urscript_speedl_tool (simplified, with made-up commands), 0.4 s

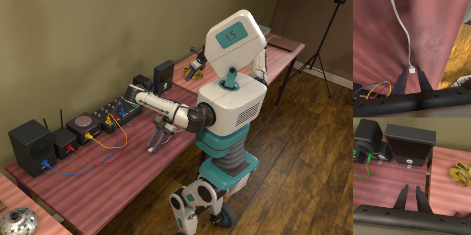R 192 1009 1722, -32 92 22, 57 0 82, 26. L -8 1161 1195, -42 78 -47, 74 0 -67, 32. Base. Camera 1180, 7 61 79, 99 -11 0

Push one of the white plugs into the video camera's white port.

right: speedl(in_tool([0.000, 0.000, 0.000, 0.00, 0.00, 0.00]), a=5)
right: rq_move(203)
left: speedl(in_tool([0.000, 0.000, 0.000, 0.00, 0.00, 0.00]), a=5)
left: rq_move(254)
set_base([0.000, 0.000, 0.000])
